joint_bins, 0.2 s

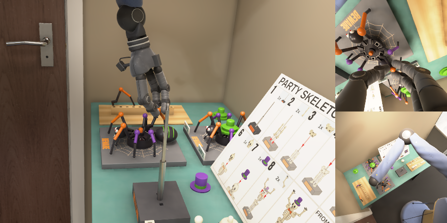R joints 97 29 -123 103 -76 -13 151, 757 -250 905, 13 -32 -94, 97 23 6, 2, tips 0 -14 176, 15 11 178, -15 11 178. Torso joints 811. Base. Camera 20 -826 1276, 75 55 -37, 61 -79 8

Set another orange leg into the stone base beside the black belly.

129 128 126 128 130 129 128 0 128 128 128 128 128 128 128 128 128 126 128 128 128
